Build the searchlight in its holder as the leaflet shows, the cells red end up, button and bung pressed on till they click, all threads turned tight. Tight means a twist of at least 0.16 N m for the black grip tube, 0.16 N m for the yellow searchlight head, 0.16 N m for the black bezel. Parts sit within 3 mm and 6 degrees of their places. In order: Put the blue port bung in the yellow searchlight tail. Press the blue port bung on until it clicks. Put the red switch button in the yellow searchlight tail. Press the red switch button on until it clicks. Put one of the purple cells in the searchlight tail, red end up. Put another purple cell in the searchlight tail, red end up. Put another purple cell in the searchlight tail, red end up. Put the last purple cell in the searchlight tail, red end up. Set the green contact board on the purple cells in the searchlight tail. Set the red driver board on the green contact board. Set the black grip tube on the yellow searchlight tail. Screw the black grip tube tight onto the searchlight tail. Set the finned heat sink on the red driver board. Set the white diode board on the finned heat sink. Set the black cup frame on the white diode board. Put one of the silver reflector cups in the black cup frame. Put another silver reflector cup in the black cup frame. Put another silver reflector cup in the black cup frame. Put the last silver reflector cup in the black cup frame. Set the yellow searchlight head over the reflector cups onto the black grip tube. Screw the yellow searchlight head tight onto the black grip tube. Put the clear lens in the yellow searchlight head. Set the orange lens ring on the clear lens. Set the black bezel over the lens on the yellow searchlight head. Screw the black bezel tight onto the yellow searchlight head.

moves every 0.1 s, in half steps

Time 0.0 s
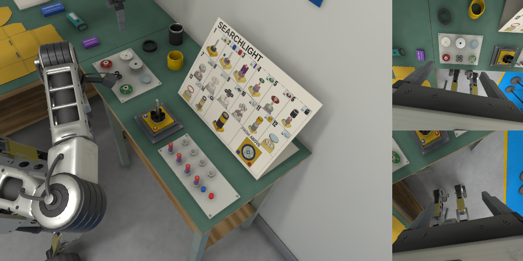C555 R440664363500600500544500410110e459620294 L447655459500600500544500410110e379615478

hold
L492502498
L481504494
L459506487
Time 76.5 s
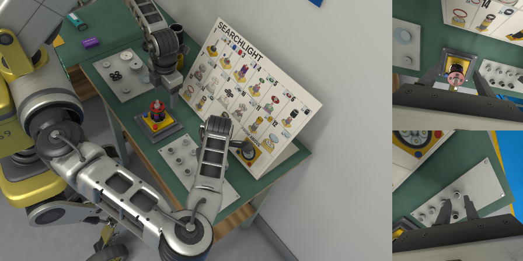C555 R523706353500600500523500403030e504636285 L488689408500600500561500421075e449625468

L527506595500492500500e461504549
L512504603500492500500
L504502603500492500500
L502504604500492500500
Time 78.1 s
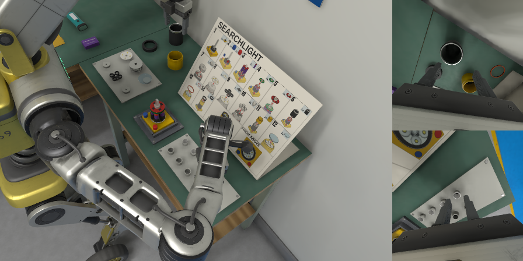C555 R523706353500600500523500403030e504637285 L493693500500600499579500438075e421631492

L501502556
L502508533502498501500
L500512516
hold
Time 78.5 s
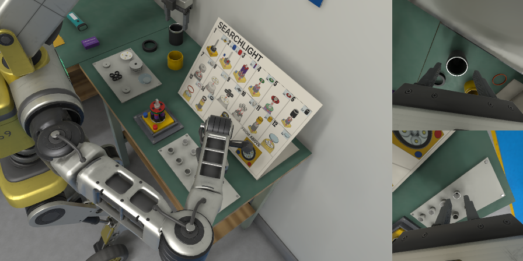C555 R523706353500600500523500403030e504637285 L493694506500600500579500439075e423633492

L501502503
hold
hold
hold
L498512499
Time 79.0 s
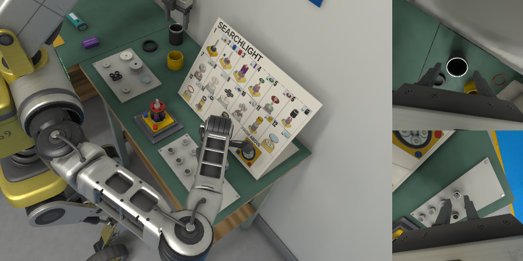C555 R523706353500600500523500403030e504637285 L493694506500600500580500439075e423633492

L497528501
L499540502
L500544500
L501534498501500498500
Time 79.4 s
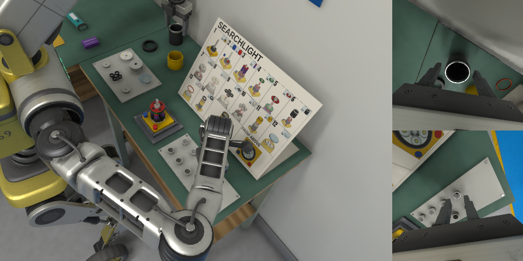C555 R523706353500600500523500403030e504637285 L493701506500600500580500439075e423637492

L500522500
L499510502
hold
hold
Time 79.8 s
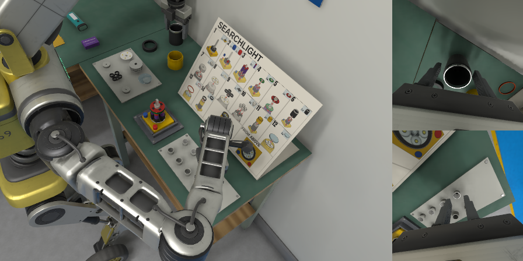C555 R523706353500600500523500403030e504637285 L493705506500600500580500439075e423638492

L500500500500498500478
hold
hold
hold
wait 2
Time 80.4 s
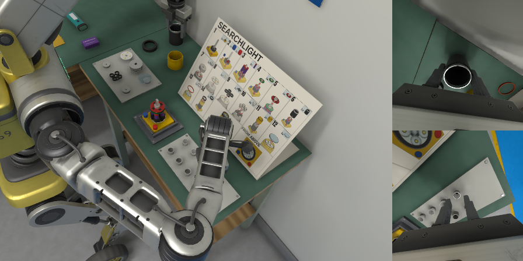C555 R523706353500600500523500403030e504637285 L493705506500600500580500440058e423638492

L500486500
L500470496
L496452479
L488442456500498500500
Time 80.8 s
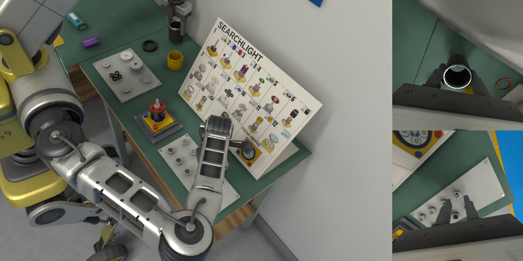C555 R523706353500600500523500403030e504637285 L493701505500600500580500440058e422635492

L482450430500494500500
L477464409499492502500
L473472400497492501500
L471472399497492501500e485474503
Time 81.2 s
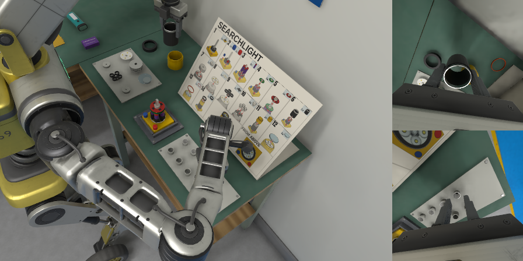C555 R523706353500600500523500403030e504637285 L488690486501600501583500444058e416630494

R500500500 L471474399499492502500
L474474399499492502500
L475472397498492499500
L476472400498492499500
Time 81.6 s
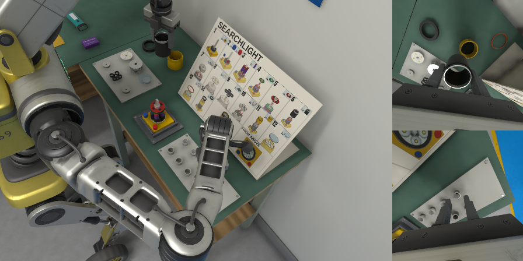C555 R523706353500600500523500403030e504637285 L482684464501600500586500449058e416625494

L479472399499492502500
L482472396499492502500
L489472396500492500500
L496474397500492500500
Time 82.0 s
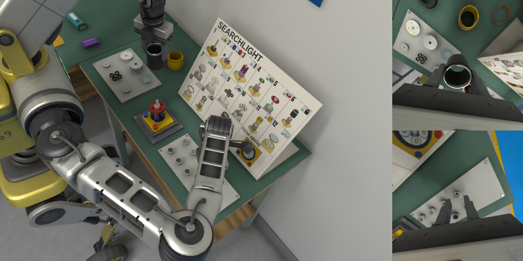C555 R523706353500600500523500403030e504637285 L478679445500600500589500454058e424621489

L505474397499492502500e560468453
L510474396497492501500
L514472396498490499500
L513476399500492500500
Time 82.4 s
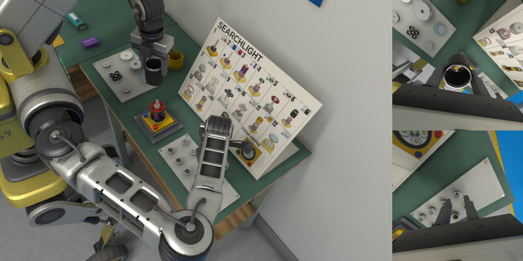C555 R523706353500600500523500403030e504636285 L479672419500600500592500461058e437614477

L513488407500494500500
L513504420498494499500
L508528452498496499500
L503544483
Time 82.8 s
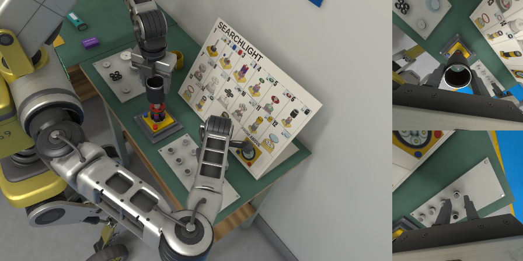C555 R523706353500600500523500403030e504636285 L482673402500600500594500465058e447613465

L500540500
L499526502
L500512500
hold
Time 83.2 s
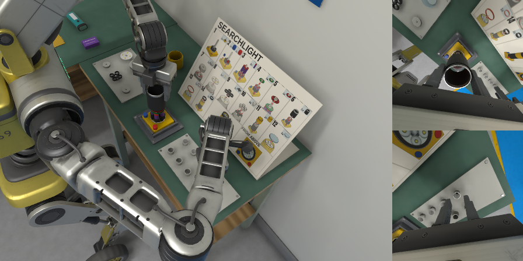C555 R523706353500600500523500403030e504636285 L482679402500600500594500465058e448616465

hold
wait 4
L500502500
L502506501e500498500
L499514502
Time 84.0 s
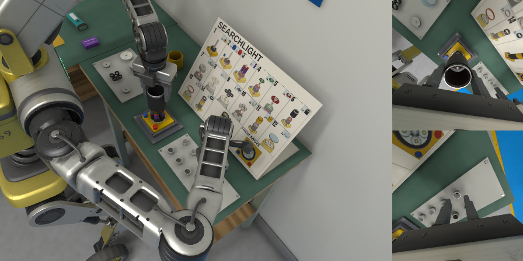C555 R523706353500600500523500403030e504636285 L482680402500600500594500465058e448616465

L500520500
L500524500
L500526500
L500528500
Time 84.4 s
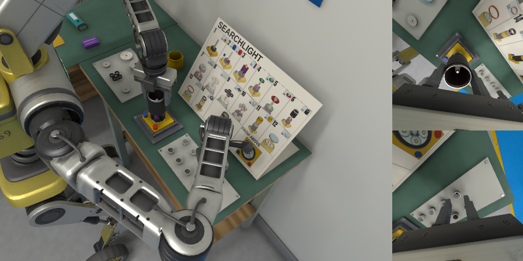C555 R523706353500600500523500403030e504636285 L482685402500600500594500465058e449619465

L500528500
L500528500
L498528499
L500526500
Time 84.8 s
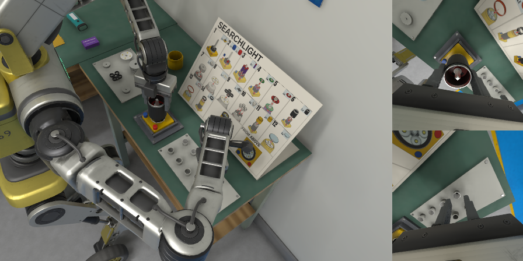C555 R523706353500600500523500403030e504636285 L482692402500600500594500465058e450622465

L500522500
L500518500
L500514500
L500510500
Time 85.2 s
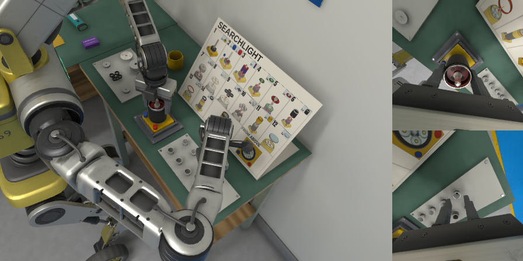C555 R523706353500600500523500403030e504636285 L482696402500600500594500465058e451624465

L500506500
hold
hold
L500502500500520500500
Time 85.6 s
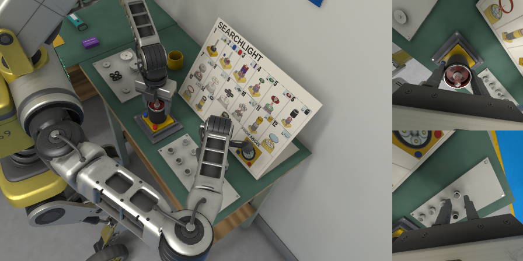C555 R523706353500600500523500403030e504636285 L482697402500600500593500463058e451625465

L500502500500544500500
L500502500499568502500
L499500502499586502500e498504503
L499502502499594502500
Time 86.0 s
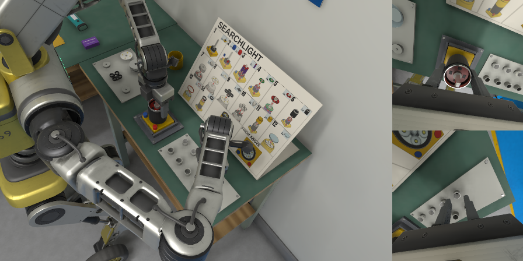C555 R523706353500600500523500403030e504636285 L482697402500600500560500420058e451626465

L499502502499596502500
L499502502500596500500
L499502502500596500500
L499502502502596501500
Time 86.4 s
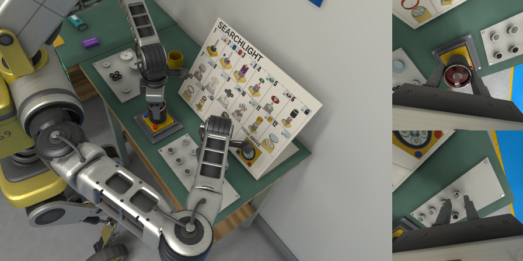C555 R523706353500600500523500403030e504637285 L482697402501600500491500400058e451628466

L499502502502596501500e501498498
L499500502502598501500
L499500502502594501500
L500500504502576501500
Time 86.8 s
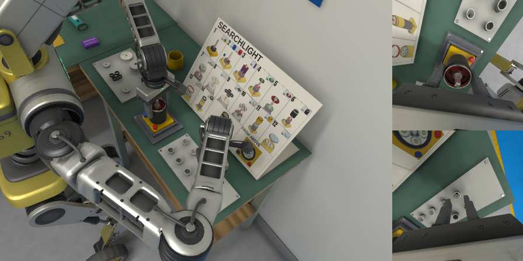C555 R523706353500600500523500403030e504637285 L482697402501600500434500425058e451628466

L500502504502550501510
L500502504502506501509
L499500502502462501500
L500498500500424500500
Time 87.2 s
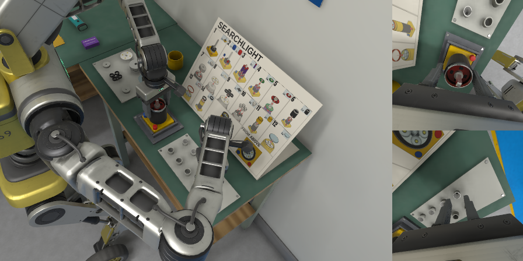C555 R523706353500600500523500403030e504637285 L482697402500600500434500425067e451629466

L501500498500402500500
L500500500500392500500
L500500500500390500500e501486494
L500500500500390500500
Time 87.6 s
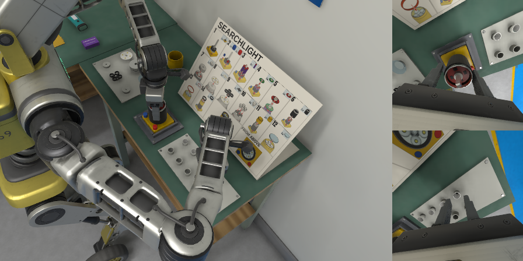C555 R523706353500600500523500403030e504637285 L482697402500600500509500400067e451627466

L501500498500390500500
L500500500500388500500
L500500500500388500500
L500500500498390499500
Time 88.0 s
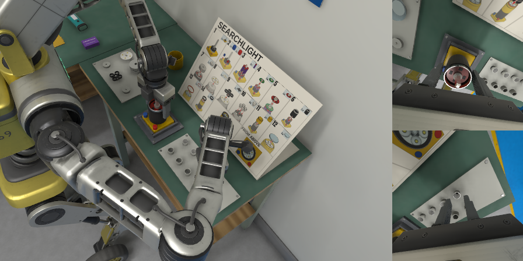C555 R523706353500600500523500403030e504637285 L482697402500600500580500440067e451625465

L500500500498390499500
L500500500500390500500e499484497
L500500500500390500500
L500500500500390500500
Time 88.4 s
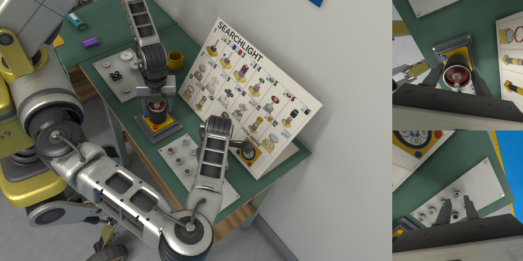C555 R523706353500600500523500403030e504636285 L482697402500600500598500519067e451623464

L499500502499390502500
L500500500500388500500
L500500500500388500500
L498500499500390500500e499482493
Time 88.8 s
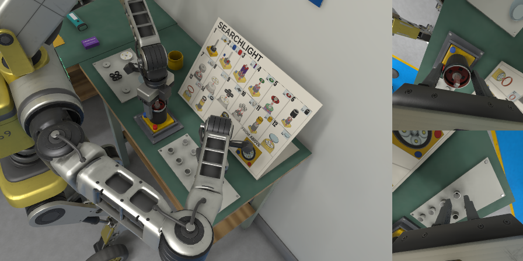C555 R523706353500600500523500403030e504636285 L482697402500600500560500580067e451621464

L500500500500390500500
L500500500500390500500
L500500500500390500500
L500500500500390500500
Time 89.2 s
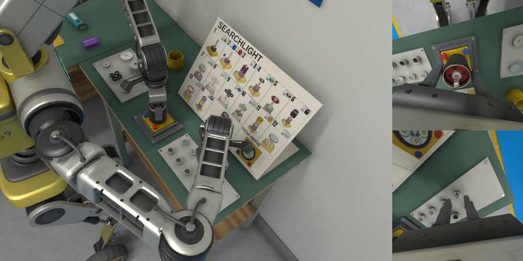C555 R523706353500600500523500403030e504637285 L482697402500600500481500598067e450618463

L501500498500390500500
L500500500500390500500e500478488
L500500500500390500500
L500500500500390500500
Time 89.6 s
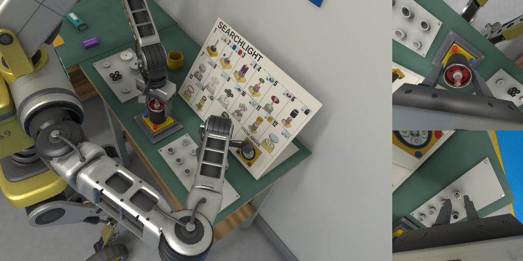C555 R523706353500600500523500403030e504636285 L482697402500600500410500543067e450613460

L500500500500392500500
L500498500500412500500
L500498500500438500500
L500500500499466502500
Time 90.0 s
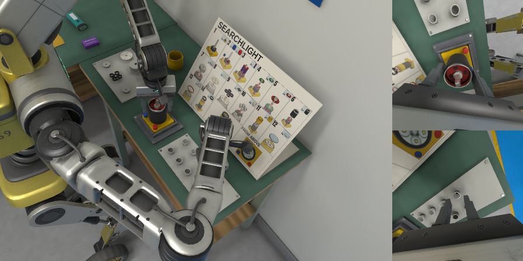C555 R523706353500600500523500403030e504636285 L482697402500600500401500486067e450610459

hold
hold
L500500500500524500487
L500500500500550500500
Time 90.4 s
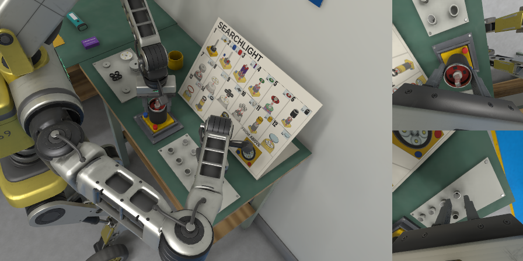C555 R523706353500600500523500403030e504636285 L482697402500600500400500496058e450611459

L500500500501578498500
L500500500500600500500
L500500500500608500500
L499500502500610500500e500514509
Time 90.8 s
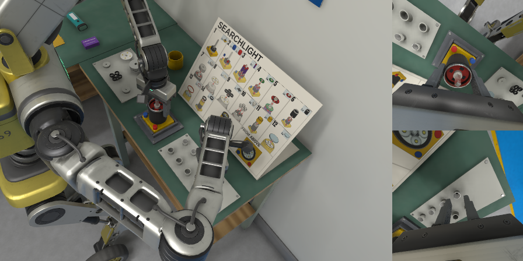C555 R523706353500600500523500403030e504636285 L482697402500600500424500565058e450615461

L499500502500612500500
L500500500500612500500
L499500502500610500500
L499500502500610500500
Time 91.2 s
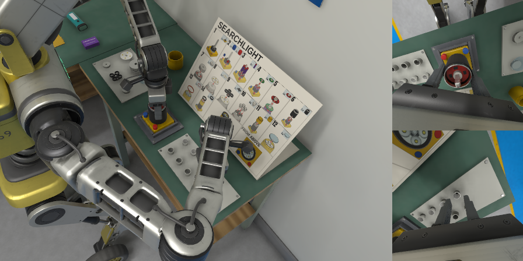C555 R523706353500600500523500403030e504636285 L482697402500600500497500600058e451618463

L499500502500610500500
L499500502500610500500e501508503
L499502502500610500500
L499502502502610501500
